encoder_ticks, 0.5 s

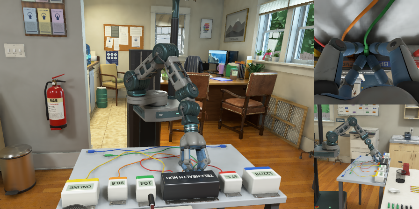R joints 65 -85 47 101 19 3 -16, 649 -74 41, 54 -14 -83, 75 54 39, 15, tips 0 -22 157, 21 0 157, 0 13 153, -13 0 153. Torso joints 577. Base. Camera 1267 -503 509, -89 38 -26, 38 92 3
2789,1078,2586,3198,2260,2082,1866,15,0,-22,157,21,0,157,0,13,153,-13,0,153,577,0,0,2048

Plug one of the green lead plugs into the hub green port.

2782,1117,2565,3160,2186,2246,1836,23,0,-21,157,22,0,157,0,21,156,-22,0,157,577,0,0,2048
